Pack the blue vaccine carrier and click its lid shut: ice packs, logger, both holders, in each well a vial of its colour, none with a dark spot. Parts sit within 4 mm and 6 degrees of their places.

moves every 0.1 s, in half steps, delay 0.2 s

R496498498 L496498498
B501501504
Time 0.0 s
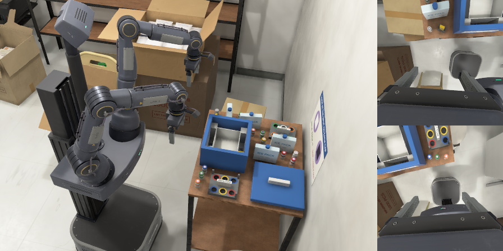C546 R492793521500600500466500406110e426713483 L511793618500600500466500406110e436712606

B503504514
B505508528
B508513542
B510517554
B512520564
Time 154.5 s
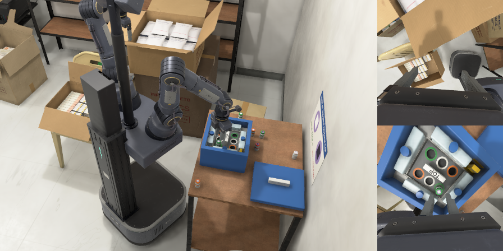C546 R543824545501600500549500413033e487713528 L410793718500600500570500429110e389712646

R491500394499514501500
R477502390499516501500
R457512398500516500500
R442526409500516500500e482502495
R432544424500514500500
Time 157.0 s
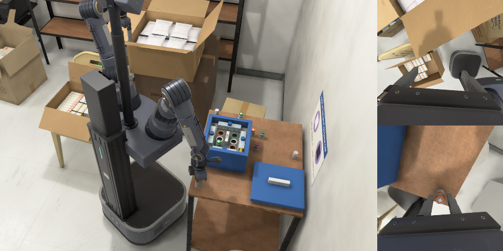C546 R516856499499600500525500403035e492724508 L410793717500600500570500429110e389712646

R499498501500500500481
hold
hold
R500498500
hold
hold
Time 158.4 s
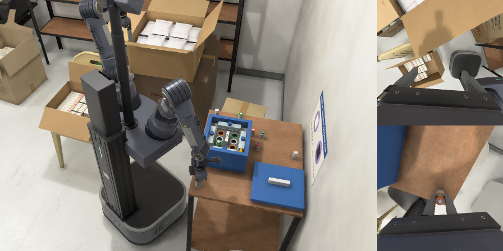C546 R517855500499600500525500403023e491723509 L410793717500600500570500429110e389713646

R576434503
R583432507500500500500e525480550
R584432514e531480553
R581432520e532482558
R563440523e541482576
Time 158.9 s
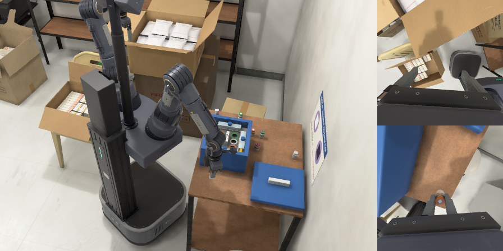C546 R535837500499600500525500403023e493717521 L410793717500600500570500429110e389713646

R550450524e560486605
R544456527
R547448538
R545440548
R543456567
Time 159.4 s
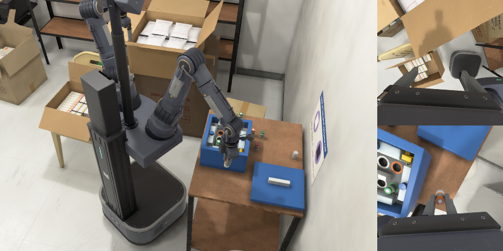C546 R549824506499600500525500403023e505713543 L410793718500600500570500429110e389713646

R537480581
R529496593
R516500597
R505504591
R499512578
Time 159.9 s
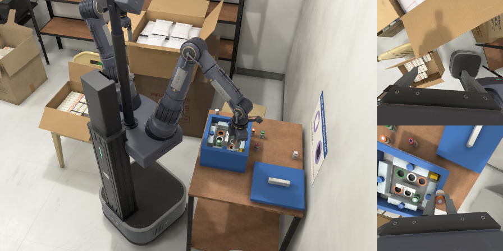C546 R560815527499600499525500403023e508713563 L410793718500600500570500429110e389713646

R497534555
R496556534
R500562514
R498558504
R499542499
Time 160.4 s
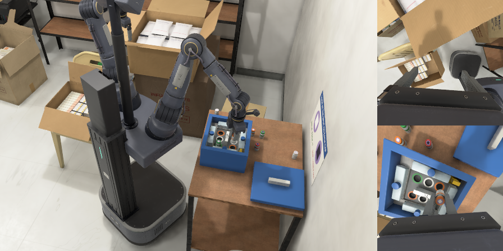C546 R560824543499600499525500403023e508714573 L410793718500600500570500429110e389713646

R499526499
R500512500
R499506499
hold
hold
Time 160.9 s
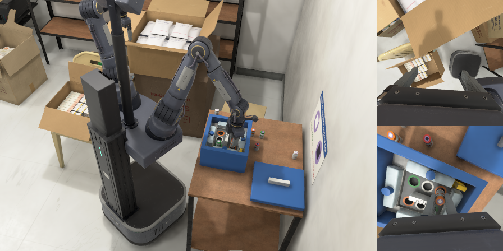C546 R560832543499600500525500403023e515717571 L410793718500600500570500429110e389713646

hold
R499500499
R500504497
R499508496
R499510496
R499510499
R499510499
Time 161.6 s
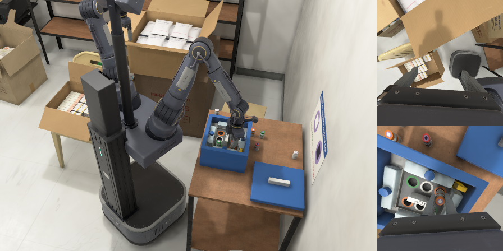C546 R560834543499600500525500403023e516717571 L410793718500600500570500429110e389713646

R499510499
R499510499
R499510499
R499510499
R499508499501500499510
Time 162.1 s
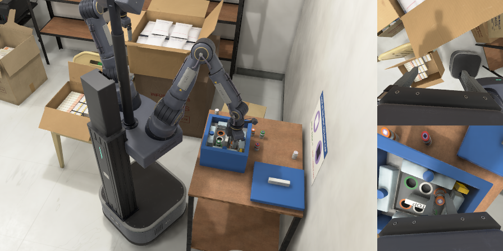C546 R560836543499600500525500403023e518718570 L410793718500600500570500429110e389713646

R499504499501498499506
R499500499500500500500
hold
hold
hold
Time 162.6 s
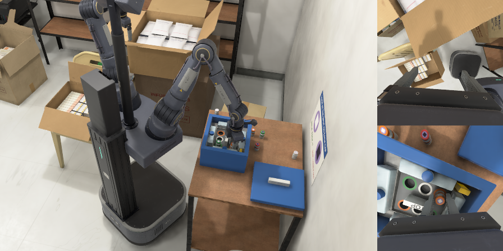C546 R560838543499600500525500403029e520719570 L410793718500600500570500429110e389713646

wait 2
R499478499e483492505
R499454499e463482507
R501434501e450478508
R505430509500500500506e451482512
R523442531500500503500
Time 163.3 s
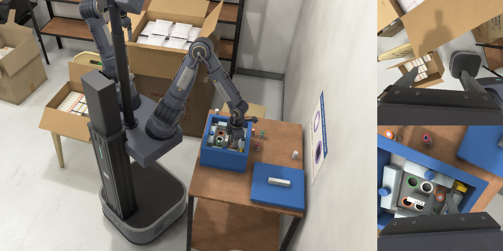C546 R560832543499600500525500403029e516717571 L410793718500600500570500429110e389713646

R541462552498500504500
R556482571498500507500
R564490580498500507500
R569496586498500507500e542540562
R566496586498498507500e543546561
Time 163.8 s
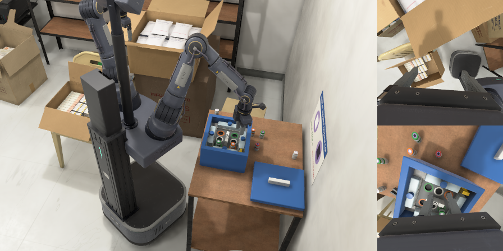C546 R569821555496600499525500403035e512717578 L410793718500600500570500429110e389713646

R565498584498498507500e543548552
R562500581500500506500e542548543
R558502574500500506500e541548535
R549508561500500506500e537546528
R533528541
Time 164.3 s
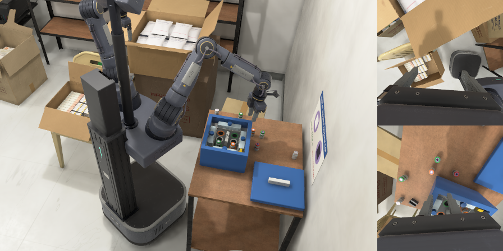C546 R585821575490599497526499403035e523728593 L410793718500600500570500429110e389712645

R518550522
R505570506
R501580499
R500576497e525538515
R499562499
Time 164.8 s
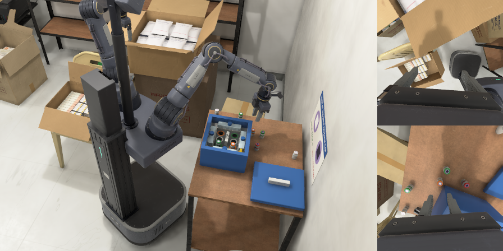C546 R593833585487599496526500403035e531739598 L410793718500600500570500429110e389713645

R499540499
R499524499
hold
R499502499
hold
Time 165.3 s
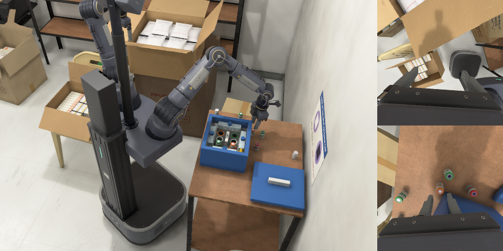C546 R593845585487599497526500403035e536745600 L410793718500600500570500429110e389713645

hold
R499514499
R499528499499502501500
R499538499
R501540499
R500536497
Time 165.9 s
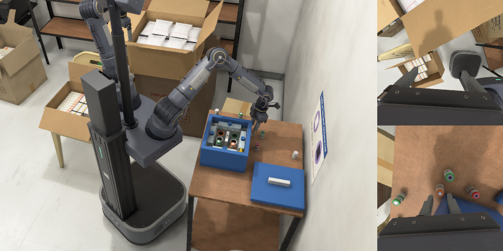C546 R593849585486599496525499403035e537747601 L410793718500600500570500429110e389713645

R499528499
R499514499
hold
hold
R499498499500500500481
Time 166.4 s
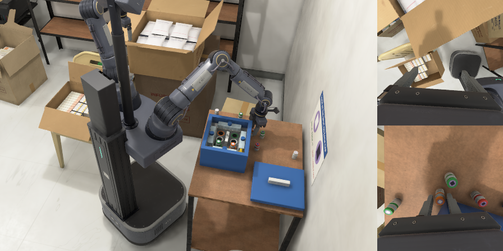C546 R593857585486599496525499403035e540752601 L410793718500600500570500429110e389713645

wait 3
R499498499
hold
R499498499500500500492
hold
hold
R499476499e494492503
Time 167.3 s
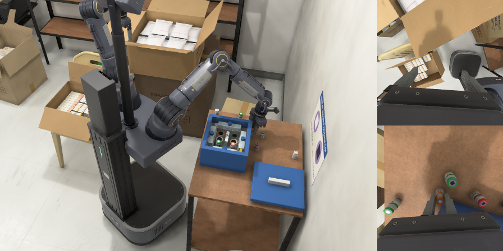C546 R593856585486599496525499403022e540752602 L410793718500600500570500429110e389713645

R499450499e486476500
R499424499e476460492
R499406499e472454488
R500392497e467452485
R499388499e468454483
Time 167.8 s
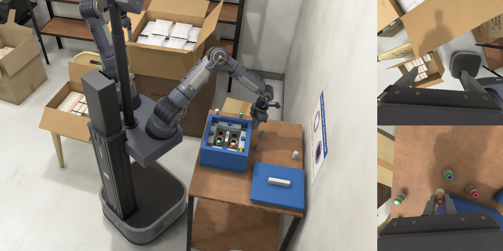C546 R593845584487599496525499403022e537747601 L410793718500600500570500429110e389712645

R497398497501500501500e471460483
R494410497
R486434494
R472452488
R447476478
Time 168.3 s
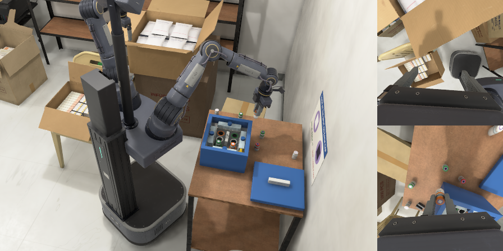C546 R593819584486599496525500403022e529735597 L410793718500600500570500429110e389712645

R425490469
R405498463e433452483
R397500460e427454480
R395502458e426456473
R395504458e426460468
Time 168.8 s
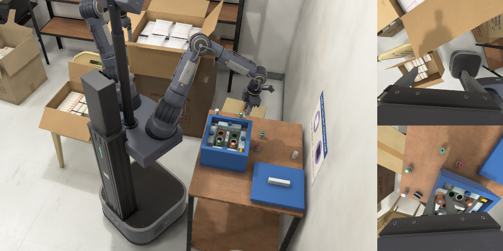C546 R575815577487599497525500403022e516724592 L410793718500600500570500429110e389712645

R402510460e433468472
R413518466
R439536475
R462552483
R483558491
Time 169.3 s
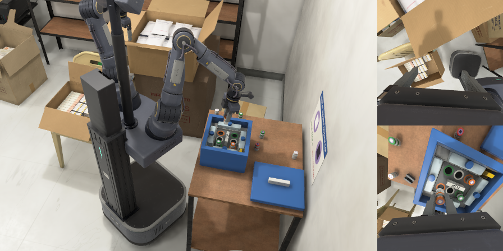C546 R550818568487599497525500403022e498714585 L410793718500600500570500429110e389712646

R494554497
R499540499
R500522497
R500510497
R500504500
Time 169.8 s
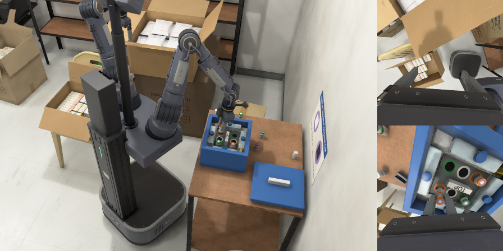C546 R547831567486599496525500403022e504716585 L410793718500600500570500429110e389712646

hold
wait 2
R499502499500498500500
R499506499
R499510499
R500510500499500499500
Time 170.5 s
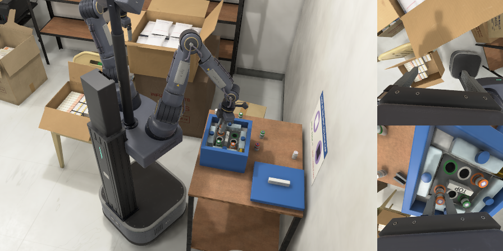C546 R547832567486599496525500403022e505717585 L410793718500600500570500429110e389712646

R499510499
R499510499
R500510497
R500510497
R499510499
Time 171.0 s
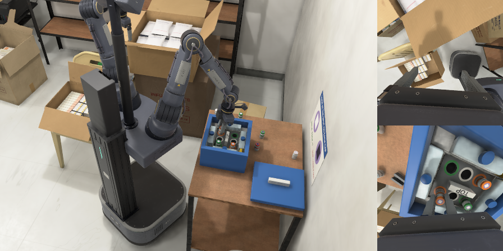C546 R547835567487599495526499403022e507718586 L410793718500600500570500429110e389712646

R499512499
R499508499500500500510
R497504497500500500507
R499500499
hold
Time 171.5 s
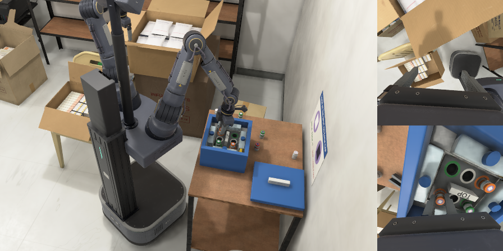C546 R547838567487599495526499403022e510719587 L410793718500600500570500429110e389712646

hold
hold
hold
hold
R497476497e480492499
R499452499e459484494
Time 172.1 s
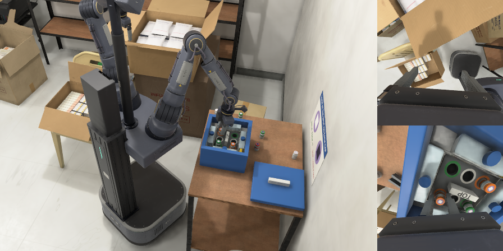C546 R547838567487599495526499403029e510719587 L410793718500600500570500429110e389712646

R499432499e445478488
R501426501500500500506e445482488
R509436513501498499500e456488494
R522460529501496499500e479498506
R538482552502492496500e499508520
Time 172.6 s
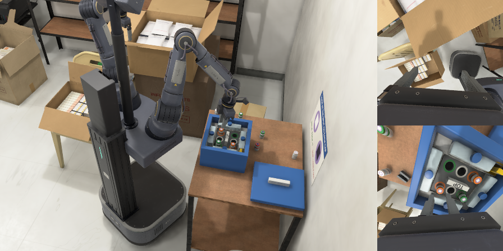C546 R547826567487599495526499403029e499715585 L410793718500600500570500429110e389712646

R550494574503488494500e515516530
R559502590504486493500e523522539
R563504594504486493500e528526542
R563512591503486492500e532530544
R562524590504486493500e537536548
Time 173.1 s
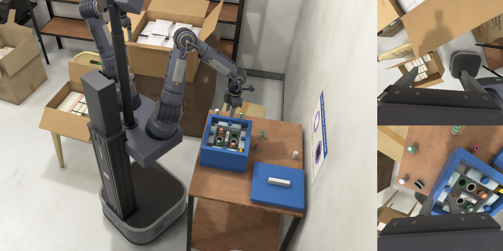C546 R559821585491600496535500406035e499717591 L410793718500600500570500429110e389713646

R559542587504486493500e544544550
R554556578504488493500e545550548
R547564568504490493500e544552544
R540566561504490493500e541552538
R528560542e533544529
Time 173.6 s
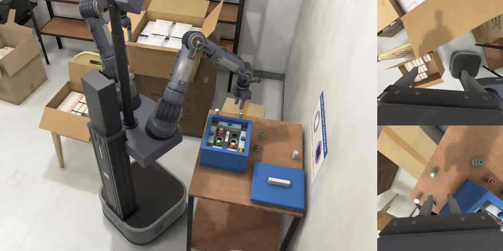C546 R574831608497600498545500411035e509728603 L410793718500600500570500429110e389712646

R518554525503496497500e528536521
R508540509e519524512
R504526502e511514506
Re504506504
hold
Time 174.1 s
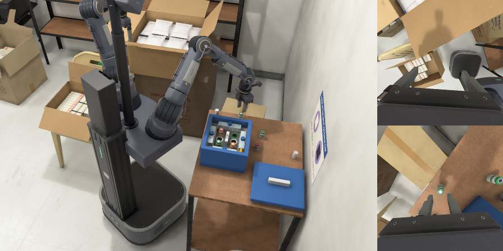C546 R580845616499600500549500413035e518738610 L410793718500600500570500429110e389713645

hold
R499500499
R499502499
R500514497
R502528496
R502538496
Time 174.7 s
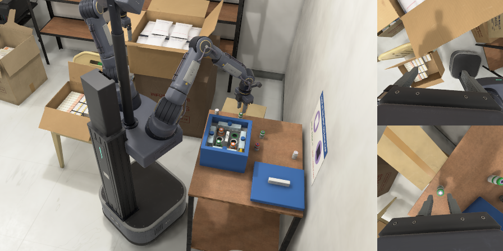C546 R580846616500600500549500413035e518739611 L410793718500600500570500429110e389712645

R500540497500500497500
R499536499
R499528499
R500516497
hold
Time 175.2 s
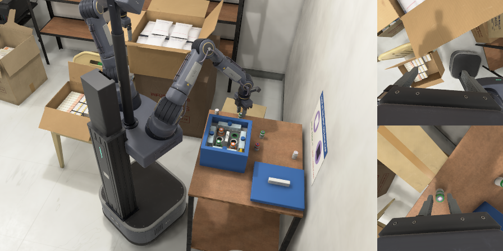C546 R580855616501600500549500413035e522743612 L410793718500600500570500429110e389712645

hold
R499498499500500500480
hold
hold
hold
hold
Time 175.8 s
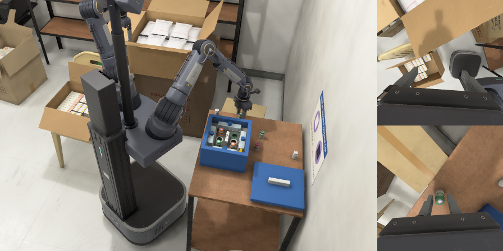C546 R580857616501600500549500413035e522745613 L410793718500600500570500429110e389712645

hold
hold
R499498499500500500492
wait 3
R499478496
R499456490
R495432477e475460479
R490420463e470452471
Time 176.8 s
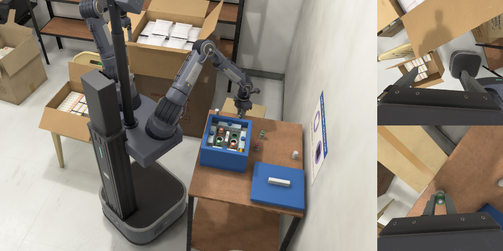C546 R580857616501600500549500413022e522744612 L410793718500600500570500429110e389712645

R486412450e466444461
R484410441e465442453
R481414438e466446452
R482412437e465448448
R484420439e468456451
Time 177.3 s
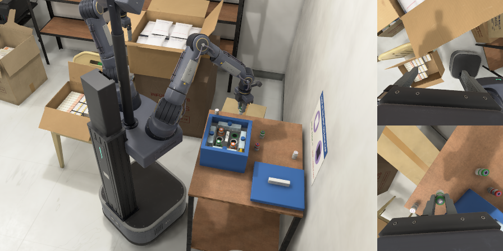C546 R578838607501600500549500413022e514730604 L410793718500600500570500429110e389713645

R484430439e471462451
R481452430e476468451
R477476420e485474451
R475492409e489476447
R474500404e493478446
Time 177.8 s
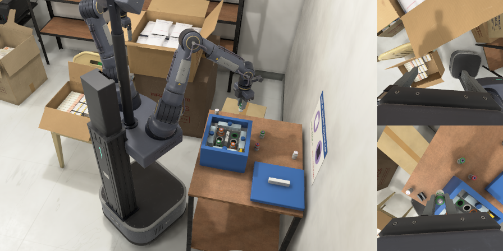C546 R574817592501600500549500413022e505718590 L410793718500600500570500429110e389712646

R475508409e497484450
R479516424e506492462
R483538447e520502481
R491558470e535512497
R495564486500500500500e544516506
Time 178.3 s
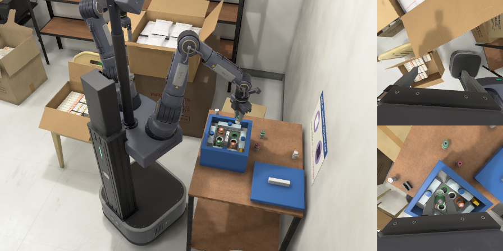C546 R567817567501600500549500413022e503713576 L410793718500600500570500429110e389712646

R497554494e539516507
R499536499e527512505
R499522499
R499510499
hold
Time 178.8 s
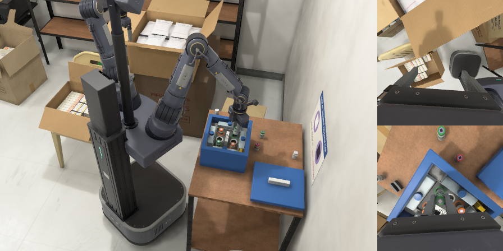C546 R566831563500600500550500413022e512716577 L410793718500600500570500429110e389712646

hold
hold
R499502499
R497506497
R496508498
R497508500
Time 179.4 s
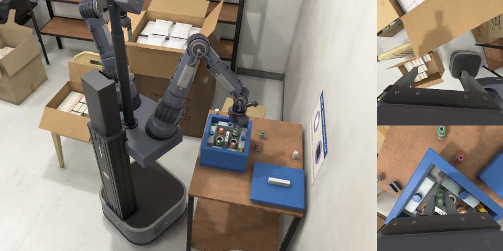C546 R566833563501600500550500413022e513717577 L410793718500600500570500429110e389712646

R499508499
R499508499
R499510499
R499510499
R499508499
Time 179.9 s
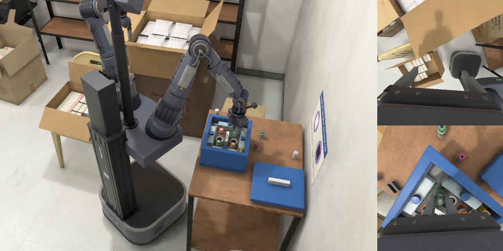C546 R565835563501600500549500413022e515718577 L410793718500600500570500429110e389712646

R499508499
R499508499
R499510499
R499508499500500500510
R497504497500500500507
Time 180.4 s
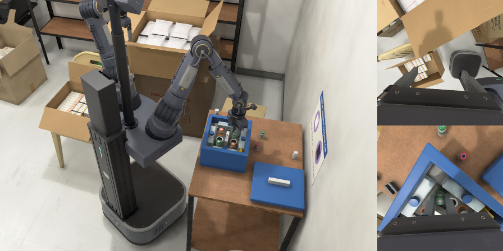C546 R565838563501600500550500413022e517719578 L410793718500600500570500429110e389712646

R499500499
hold
hold
hold
hold
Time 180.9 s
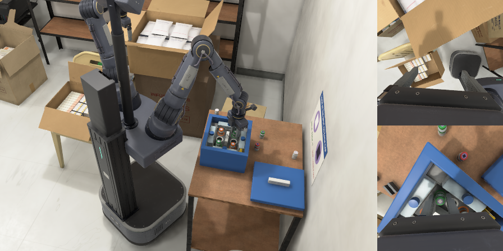C546 R565839563501600500550500413029e518719578 L410793718500600500570500429110e389712646

hold
R499476499
R499450499
R497430500
R496426507500500500506
R491442528e450484505
R483468552e460494524
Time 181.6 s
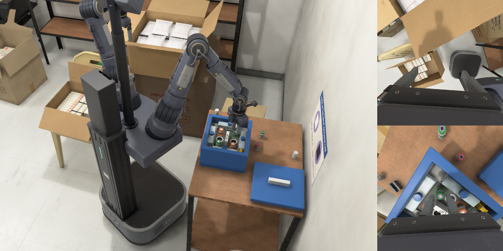C546 R565830563501600500550500413029e511716576 L410793718500600500570500429110e389712646

R475486578e460500540
R468494598e460504548
R464498608e459508552
R464502608501500501500e460512551
R467508602e467516550
